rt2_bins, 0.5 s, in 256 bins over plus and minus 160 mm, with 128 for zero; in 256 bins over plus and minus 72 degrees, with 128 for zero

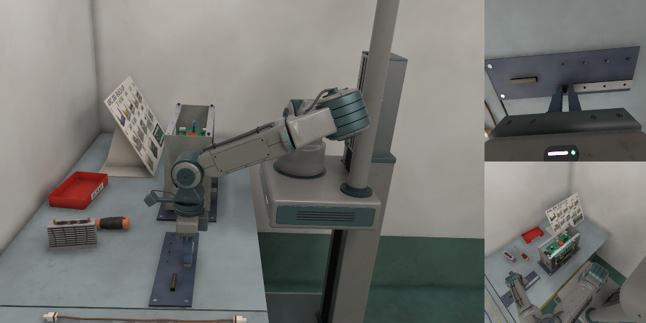R 380 357 28, 1 0 -100, 0 -100 0, 10. Base. Camera 320 1250 639, -6 -92 -38, -100 4 6

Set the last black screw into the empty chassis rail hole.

0 128 129 130 128 128 128 238 128 128 128
